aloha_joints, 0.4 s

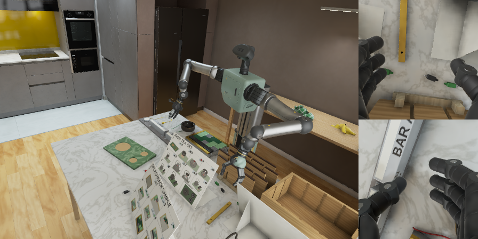R joints 101 63 -122 126 -61 -33 -73, 484 -319 147, 40 -10 -91, -71 -66 -24, 29, tips 0 -24 145, 23 22 146, 0 22 146, -23 22 146. L joints 115 102 -122 116 -60 -21 -150, 449 551 188, 44 14 -89, 36 -93 3, 84, tips 0 51 145, 23 -50 147, 0 -50 147, -23 -50 147. Torso joints 891. Base. Camera 1144 1337 1080, -36 -80 -47, -92 37 7
[2.003, 1.774, -2.125, 2.018, -1.055, -0.371, -2.618, 0.67, 0.000, 0.051, 0.145, 0.023, -0.050, 0.147, 0.000, -0.050, 0.147, -0.023, -0.050, 0.147, 1.755, 1.094, -2.135, 2.207, -1.061, -0.574, -1.266, 0.23, 0.000, -0.024, 0.145, 0.023, 0.022, 0.146, 0.000, 0.022, 0.146, -0.023, 0.022, 0.146, 0.891, 0.000, 0.000, 0.000]

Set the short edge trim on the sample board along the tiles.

[1.925, 1.605, -2.191, 1.870, -1.043, -0.237, -2.560, 0.68, 0.000, 0.052, 0.145, 0.023, -0.050, 0.147, 0.000, -0.050, 0.147, -0.023, -0.050, 0.147, 1.756, 1.095, -2.135, 2.208, -1.061, -0.575, -1.266, 0.23, 0.000, -0.025, 0.145, 0.023, 0.022, 0.146, 0.000, 0.022, 0.146, -0.023, 0.021, 0.146, 0.891, 0.000, 0.000, 0.000]
